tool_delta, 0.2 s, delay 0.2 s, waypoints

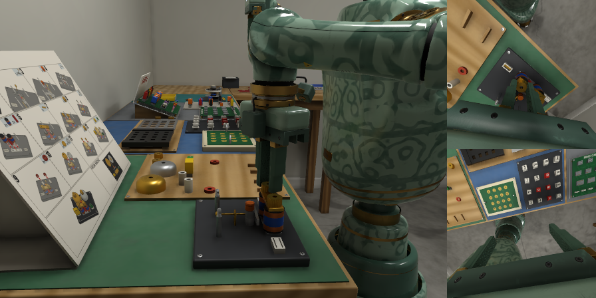R 92 -37 1145, 0 100 0, -6 0 100, 110. L 75 197 523, 0 100 0, 51 0 -86, 20. Base. Camera 266, 0 27 96, 100 -1 0

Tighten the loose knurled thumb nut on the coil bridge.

R500499500 L500500500500499501510 B500500500
